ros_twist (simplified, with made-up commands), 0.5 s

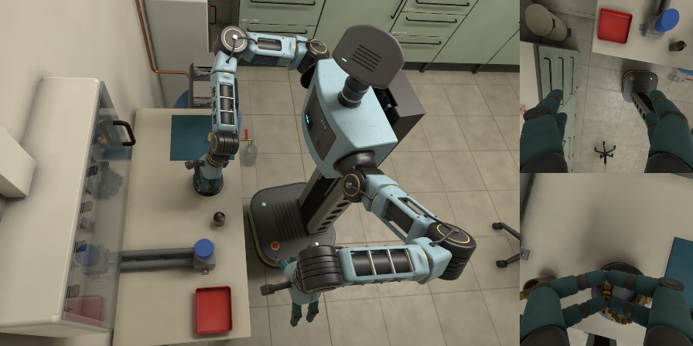R 486 21 76, 34 4 -94, 11 -99 0, 0, tips 19 -8 108, 19 8 108, -19 8 109, -19 -9 109. L 342 456 339, 0 0 -100, 0 -100 0, 112, tips 19 66 131, 19 -66 131, -19 -66 131, -19 66 131. Base. Camera 536 536 1133, -21 -42 -88, -96 24 12

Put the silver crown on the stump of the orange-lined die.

right_twist: {linear: {x: 0.000, y: 0.000, z: 0.002}, angular: {x: 0.00, y: 0.00, z: 0.00}}
right_gripper: {position: 0.013}
right_thumb: {thumb_x: 0.000, thumb_y: -0.010, thumb_z: 0.002}
right_index: {index_x: 0.000, index_y: 0.009, index_z: 0.002}
right_middle: {middle_x: 0.000, middle_y: 0.010, middle_z: 0.001}
right_ring: {ring_x: 0.000, ring_y: -0.009, ring_z: 0.002}
left_twist: {linear: {x: 0.000, y: 0.000, z: 0.000}, angular: {x: 0.00, y: 0.00, z: 0.00}}
left_gripper: {position: 0.112}
left_thumb: {thumb_x: 0.000, thumb_y: 0.000, thumb_z: 0.000}
left_index: {index_x: 0.000, index_y: 0.000, index_z: 0.000}
left_middle: {middle_x: 0.000, middle_y: 0.000, middle_z: 0.000}
left_ring: {ring_x: 0.000, ring_y: 0.000, ring_z: 0.000}
cmd_vel: {linear: {x: 0.000, y: 0.000}, angular: {z: 0.000}}
